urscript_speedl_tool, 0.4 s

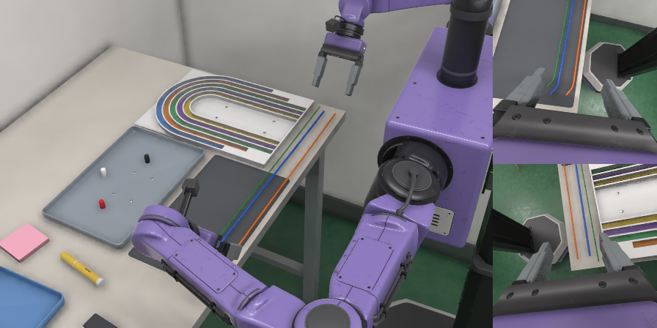R 171 922 1309, -31 77 -56, -87 0 49, 76. L -106 921 811, 32 76 56, 87 0 -49, 92. Base. Camera 1816, -3 67 75, 100 4 0

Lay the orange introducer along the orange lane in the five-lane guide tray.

speedl(in_tool([-0.055, -0.011, 0.063, 0.00, 0.00, 0.00]), a=5) # right
rq_move(221) # right
speedl(in_tool([-0.019, 0.009, 0.088, 0.00, 0.00, 0.00]), a=5) # left
rq_move(222) # left
set_base([0.000, 0.000, 0.000])
